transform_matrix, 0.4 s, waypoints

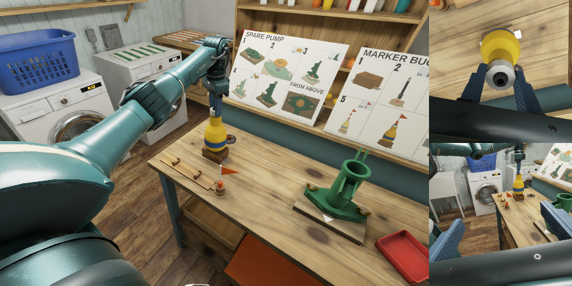R 287 -269 315, 26 96 -7, 96 -24 16, 110. L 610 417 229, 0 0 -100, 50 86 0, 39. Base. Head 36 40. Camera 98 50 601, 62 45 -64, 59 -81 0
right matrix: -0.135 0.957 0.256 0.287 0.109 -0.243 0.964 -0.269 0.985 0.158 -0.072 0.315; gripper: 0.110
left matrix: -0.865 0.502 0.003 0.610 0.502 0.865 0.000 0.417 -0.002 0.002 -1.000 0.229; gripper: 0.039
base: 0.000 0.000 0.000
head: 0.628 0.698

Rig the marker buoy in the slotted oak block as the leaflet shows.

left matrix: -0.365 0.931 0.003 0.610 0.931 0.365 -0.002 0.417 -0.003 0.002 -1.000 0.228; gripper: 0.029
